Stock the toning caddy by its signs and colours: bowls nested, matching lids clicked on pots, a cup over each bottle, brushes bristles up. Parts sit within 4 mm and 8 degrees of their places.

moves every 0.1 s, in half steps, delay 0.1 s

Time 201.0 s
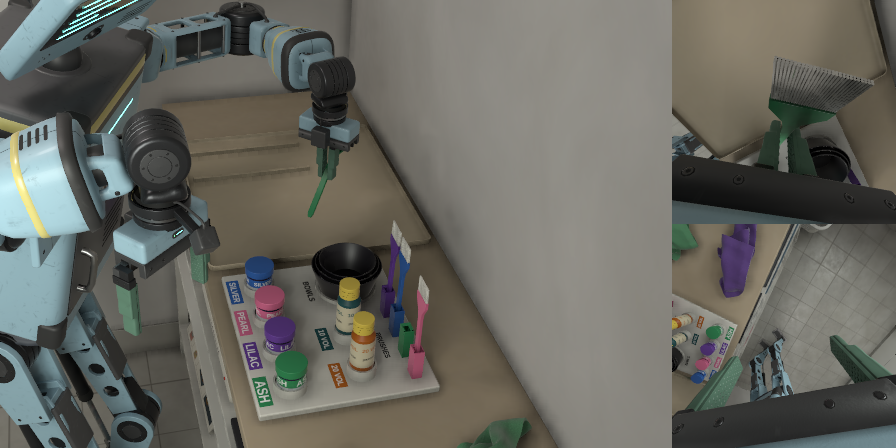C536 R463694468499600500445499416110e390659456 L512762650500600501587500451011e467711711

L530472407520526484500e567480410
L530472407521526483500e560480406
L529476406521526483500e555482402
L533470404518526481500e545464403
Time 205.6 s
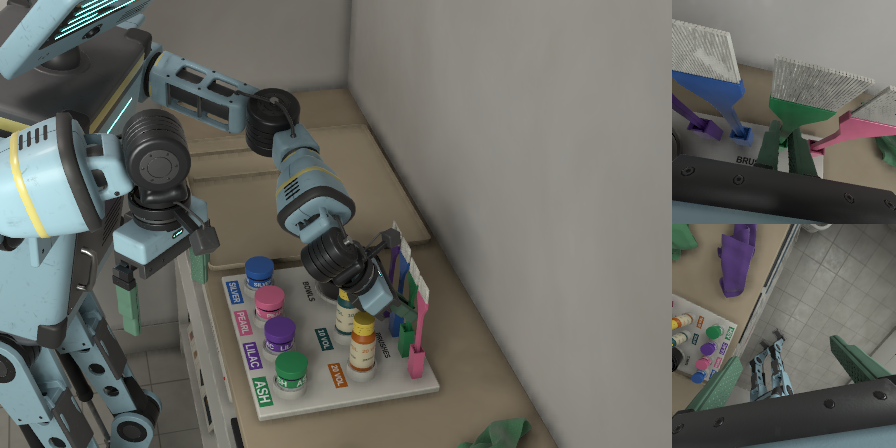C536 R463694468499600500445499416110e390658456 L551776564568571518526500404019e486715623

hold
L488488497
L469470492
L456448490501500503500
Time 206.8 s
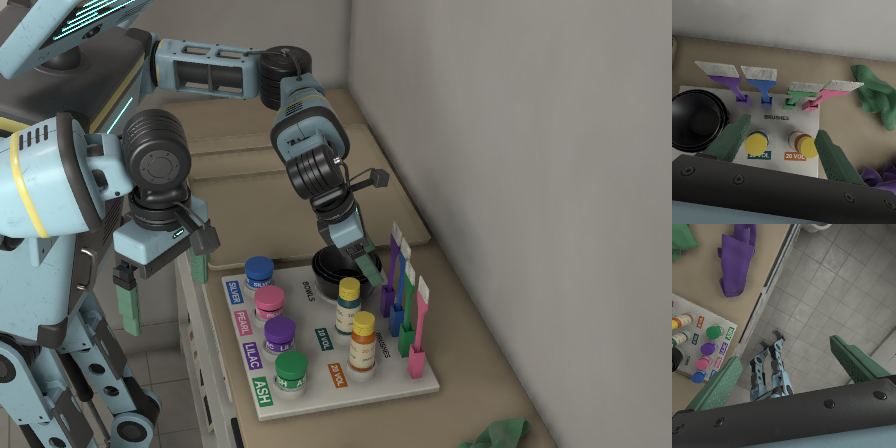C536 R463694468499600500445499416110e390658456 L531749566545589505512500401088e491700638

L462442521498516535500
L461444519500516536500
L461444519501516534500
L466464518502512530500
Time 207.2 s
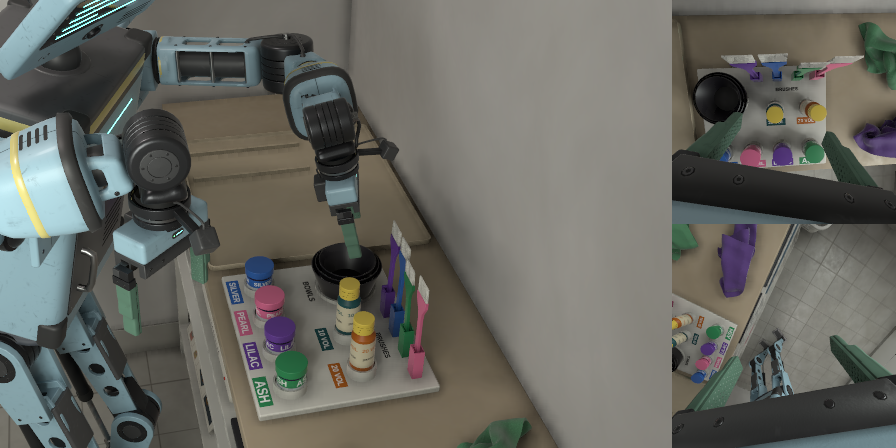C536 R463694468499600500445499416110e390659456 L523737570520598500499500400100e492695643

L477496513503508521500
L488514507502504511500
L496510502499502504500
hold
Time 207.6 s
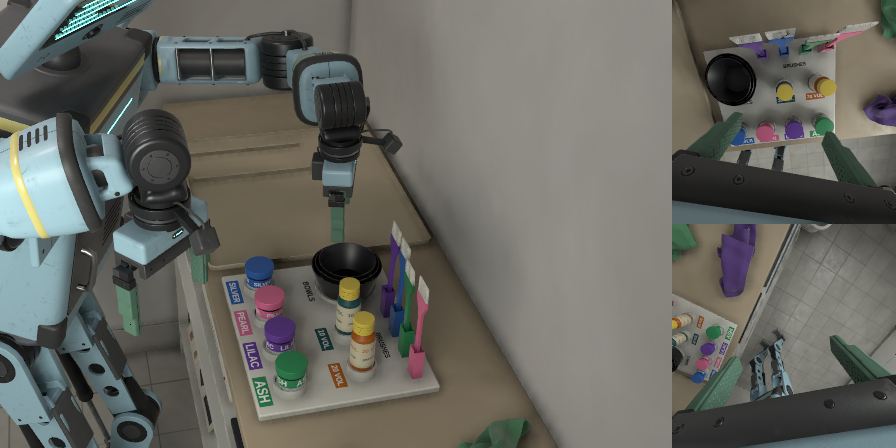C536 R463694468499600500445499416110e390659456 L517734573504600500492500400100e492696644

L500500500500500500500
hold
L506498499501498496500
L514494500501494491500
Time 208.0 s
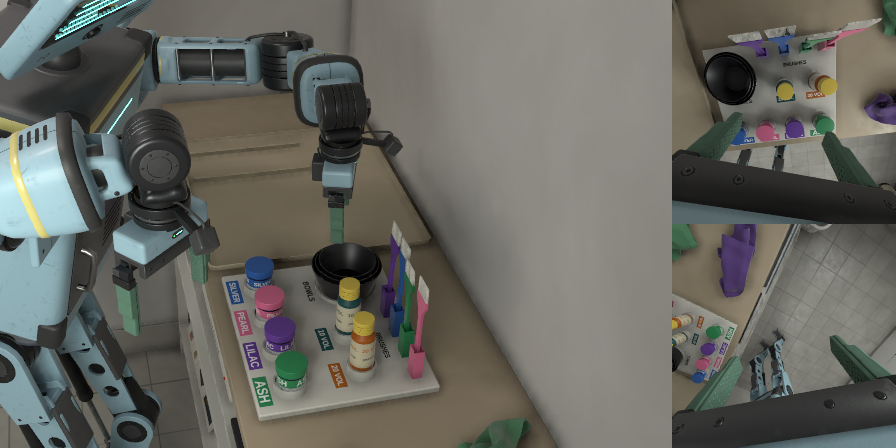C536 R463694468499600500445499416110e390659456 L518734573504600500492500400100e492696644

L523508501498490484460
L537538503498484477460
L544562503500480471460e502518508
L547566502501480469460
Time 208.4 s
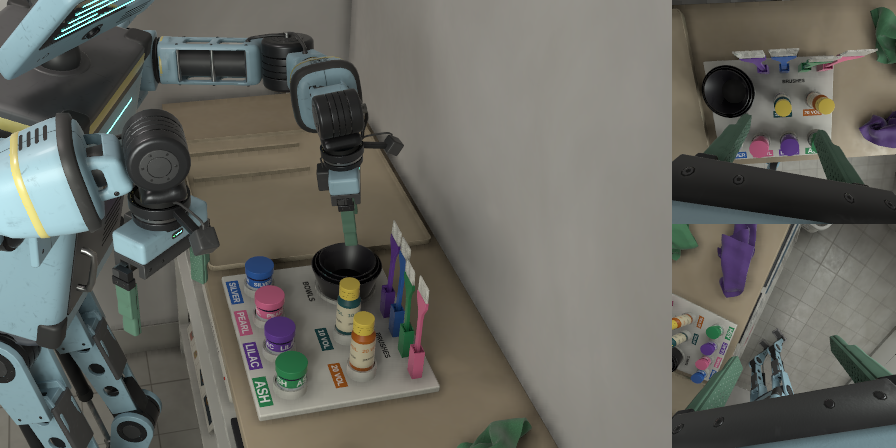C536 R463694468499600500445499416110e390659456 L524739573517598500502500400072e492696645

L545564504501480469460
L544564506503480471500
L543564504506480470500
L543564504506480470500
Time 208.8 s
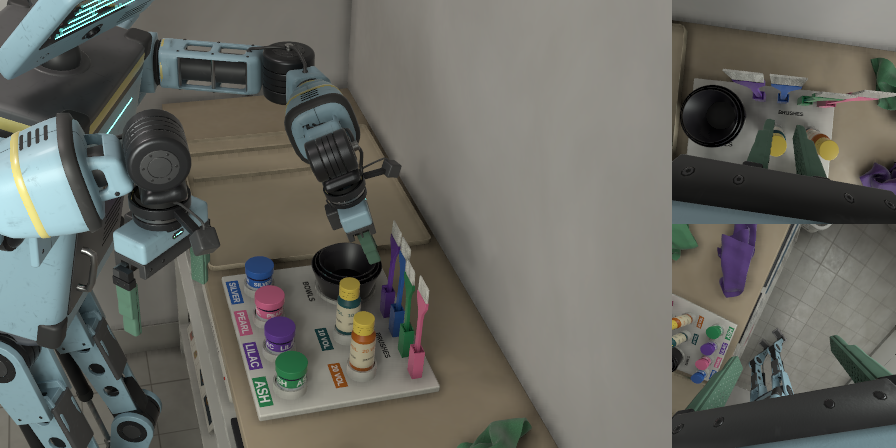C536 R463694468499600500445499416110e390658456 L534753574539592507517500401025e492702645

L536562504505484474500
L521556502503490485500e497524483
L509540501502496494500
L502516501
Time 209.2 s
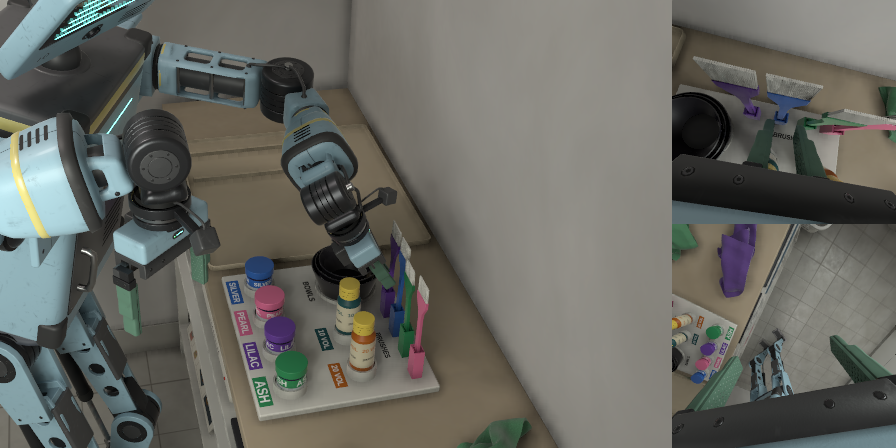C536 R463694468499600500445499416110e390658456 L540766575551585514527500404025e491708641

L500504500
hold
hold
L514518504
L526538508
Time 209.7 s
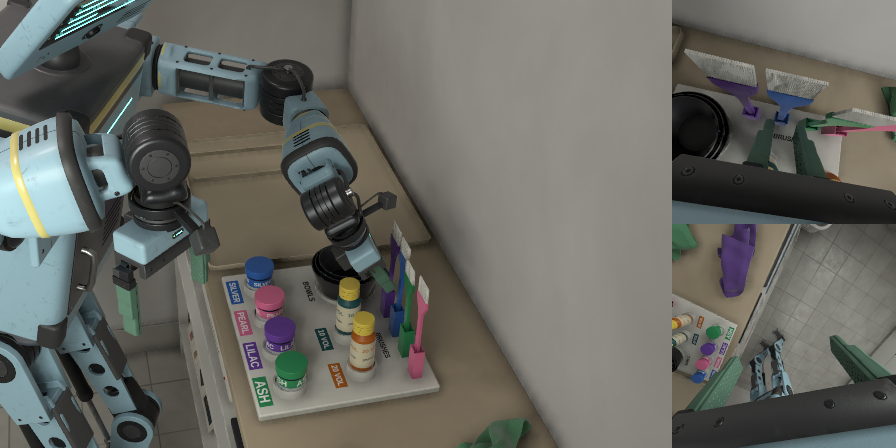C536 R463694468499600500445499416110e390658456 L540768575551585514527500404025e491709640

L529550510
L528544509
L518530505
L509512501
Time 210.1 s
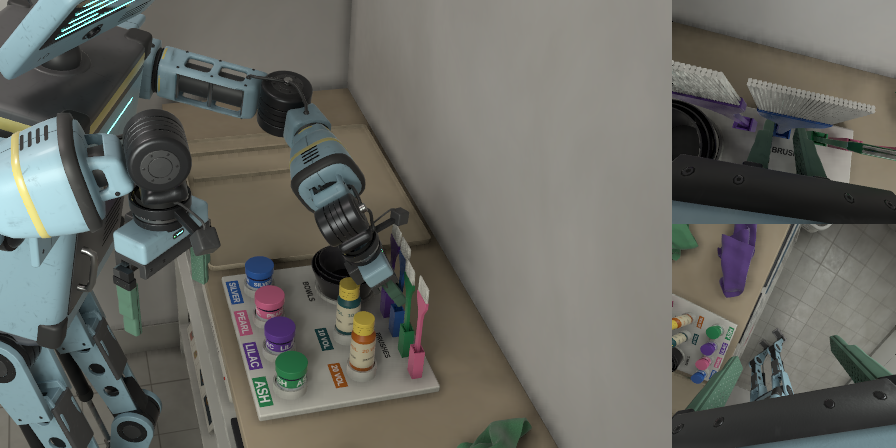C536 R463694468499600500445499416110e390658456 L547778577551585515527500404025e490715639

hold
hold
L499500502499500502482
hold
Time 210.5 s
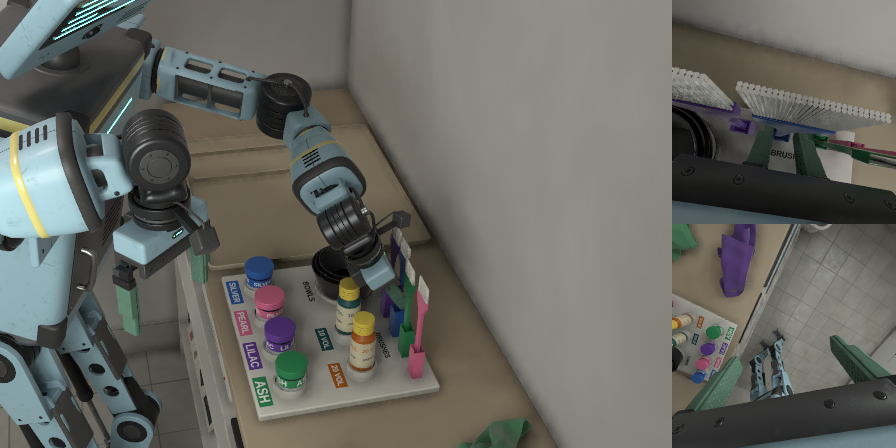C536 R463694468499600500445499416110e390658456 L547778577551585515527500404025e490716639

hold
hold
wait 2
L498496499501500498500
L498494499
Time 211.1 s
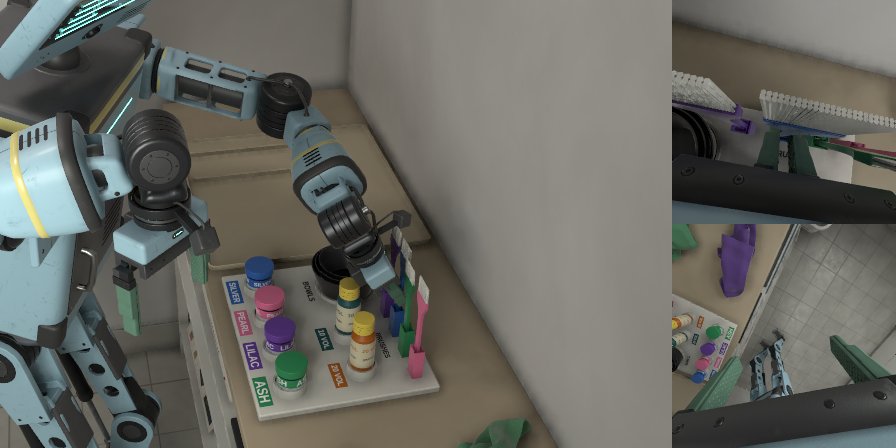C536 R463694468499600500445499416110e390658456 L547778577551585514527500404011e490715639

L498494499499500497500
L498498499501500496500
hold
hold
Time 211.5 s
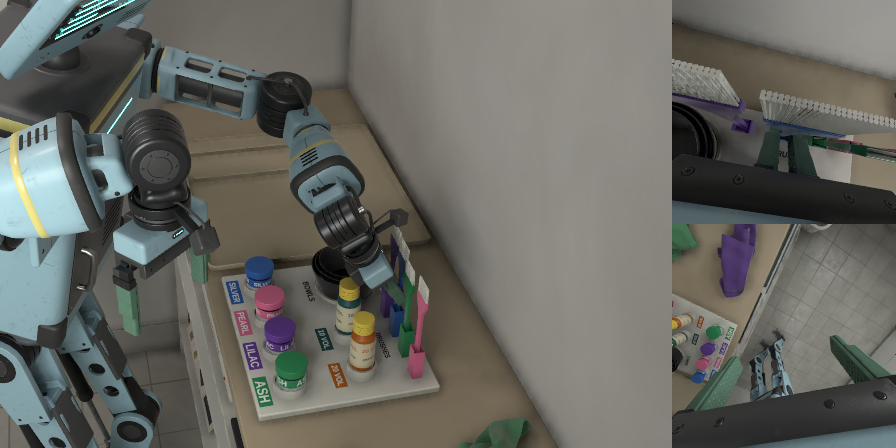C536 R463694468499600500445499416110e390658456 L546777577553584515527500404011e490715639

hold
L500504500
L500506500
hold
hold
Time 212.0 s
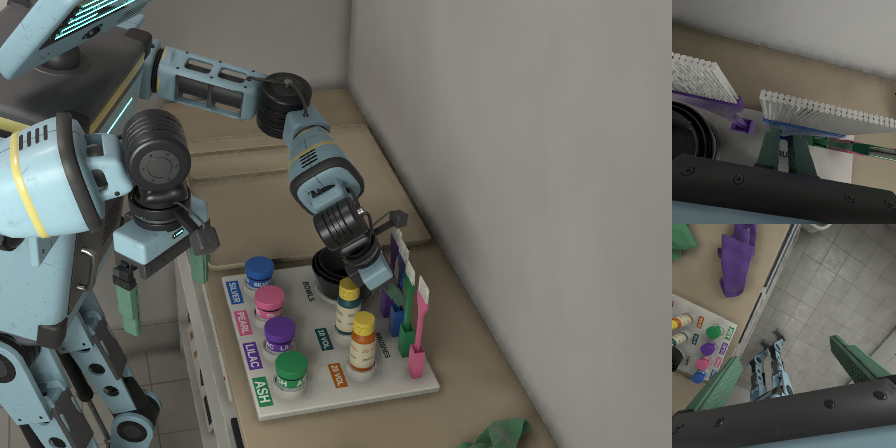C536 R463694468499600500445499416110e390658456 L546778577553584515527500404011e490716639

L500500500
hold
L500500500500500500514
hold
hold
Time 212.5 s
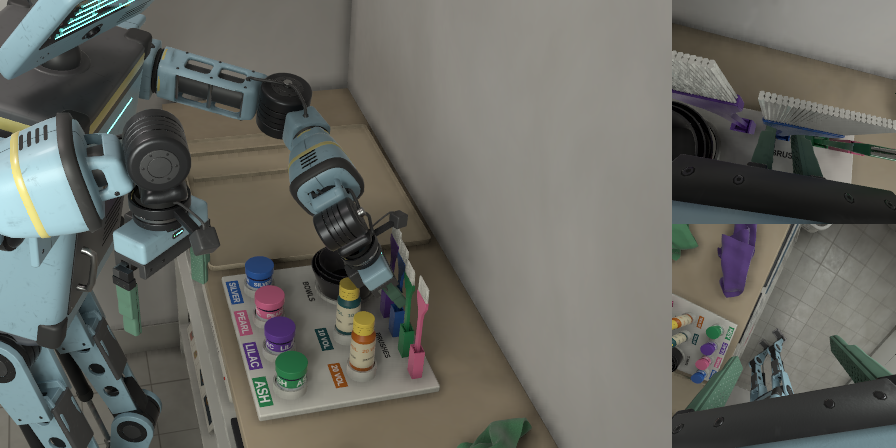C536 R463694468499600500445499416110e390658456 L546778577553584515527500404025e490716639

hold
L498496499
L483476496e504480505
L469450492
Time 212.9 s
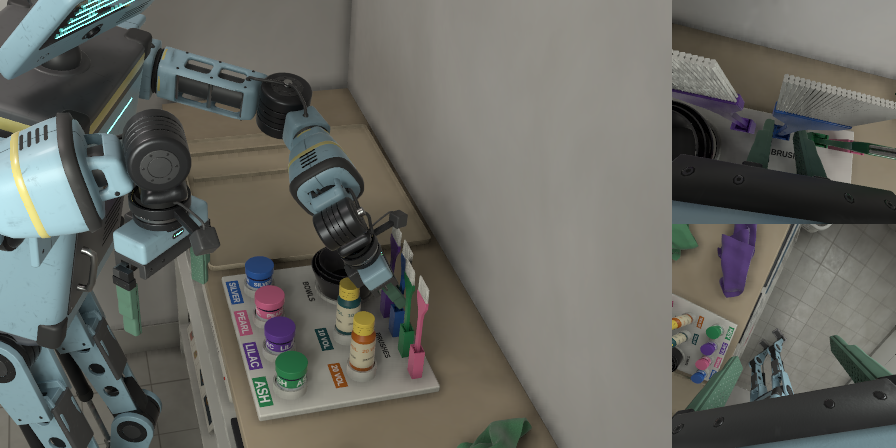C536 R463694468499600500445499416110e390658456 L546777577553584515527500404025e490716639

L459426489499502502500
L453412488499504504540
L453414491497508515540
L457424493495516526540e503456521
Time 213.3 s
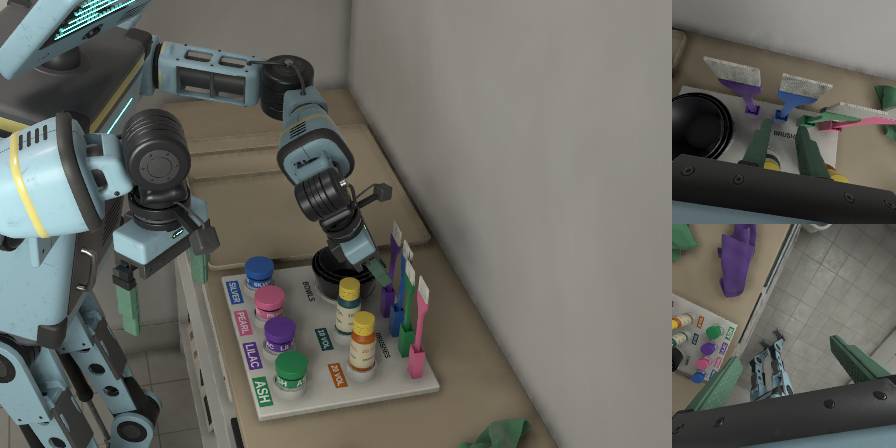C536 R463694468499600500445499416110e390658456 L537761574551585513524500403038e492708642

L460434495495520533540
L461436498495520533540
L459436497497522534500
L457436496498522535500
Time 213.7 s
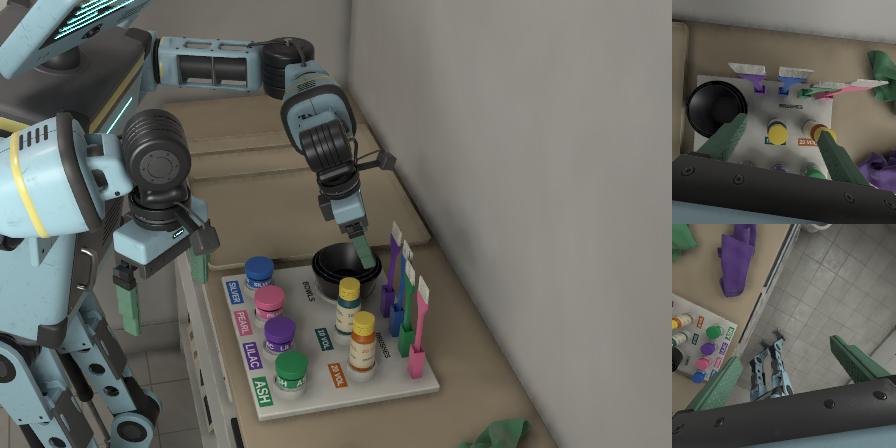C536 R463694468499600500445499416110e390658456 L528746573531595503510500401095e492700646

L459436497499520533500
L461442498501520532500
L469472499502516523500
L481502499500508514500
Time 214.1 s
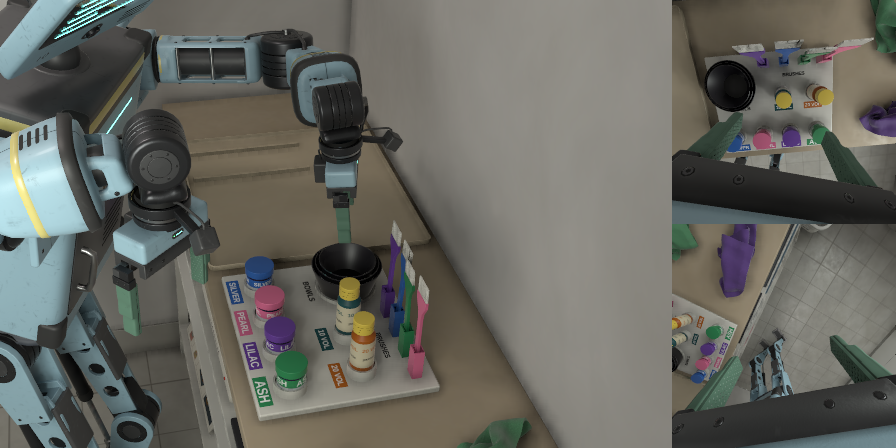C536 R463694468499600500445499416110e390658456 L519733573508600500495500400099e492695645

L493512500500504507500
L499504502
hold
hold
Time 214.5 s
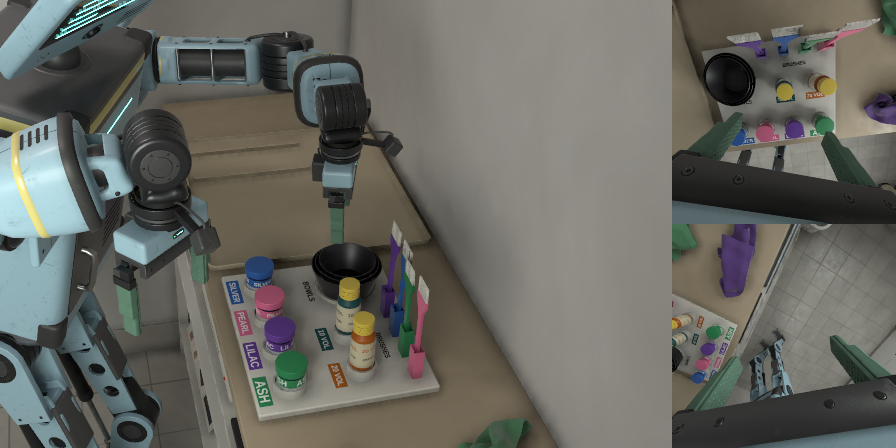C536 R463694468499600500445499416110e390658456 L517734573504600500491500400099e492696644

L510496499501494496500
L519498501501490488460
L531522501500486478460e501498510
L541550503499482473460
L545564504500480471460
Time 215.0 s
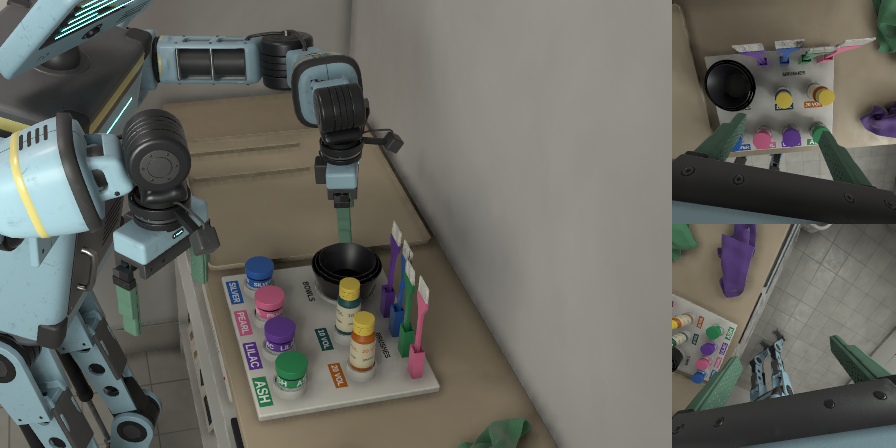C536 R463694468499600500445499416110e390658456 L521736573513599500498501400084e492695645

L545564504501480469460
L545566504502480468470
L545564504504480469500
L543564504506480470500
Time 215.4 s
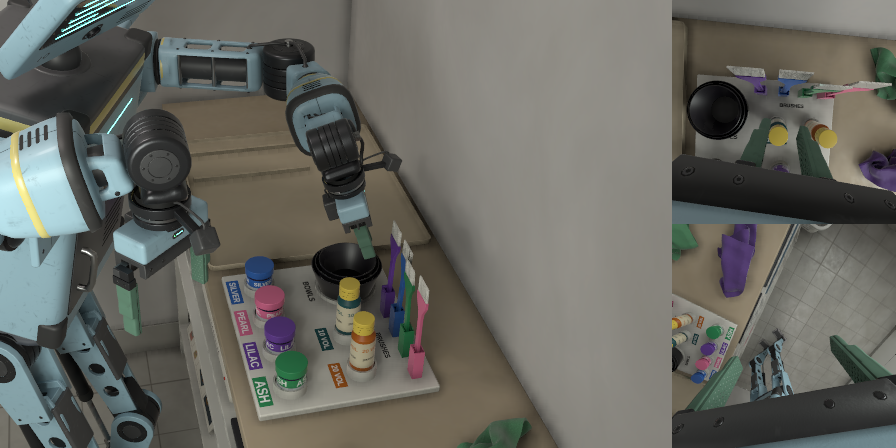C536 R463694468499600500445499416110e390658456 L531750574534594505514500401026e492701645

L540564505506482473500e498526477
L528560504503488481500e498524482
L513548502502494489500
L504528501
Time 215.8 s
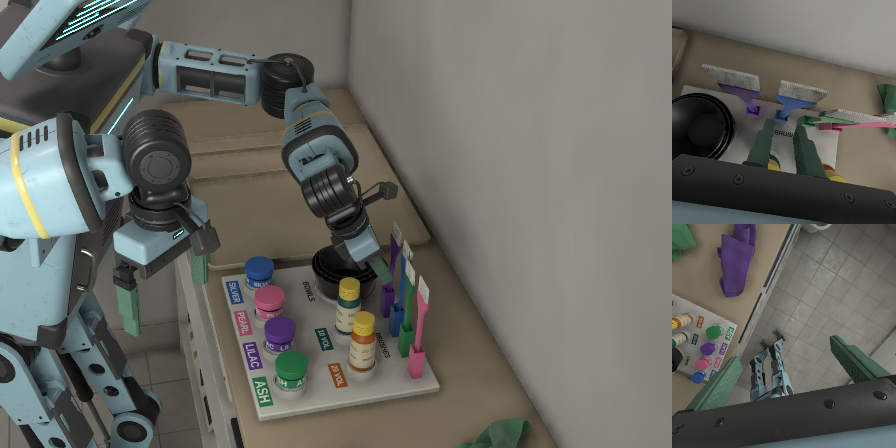C536 R463694468499600500445499416110e390659455 L539764575550586514526500403025e492707641

L500512500
hold
hold
L514518504
L528538509
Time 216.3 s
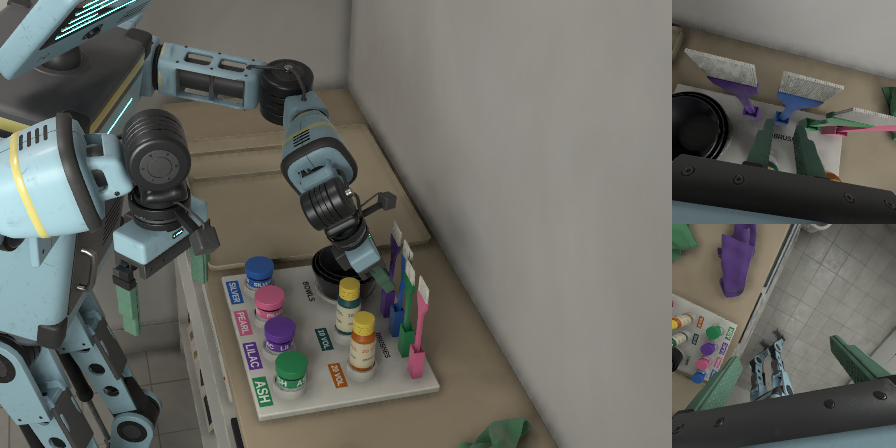C536 R463694468499600500445499416110e390659456 L540767575551585515527500404025e491709640

L531548511499500502500
L529542507
L517528504
L506512502
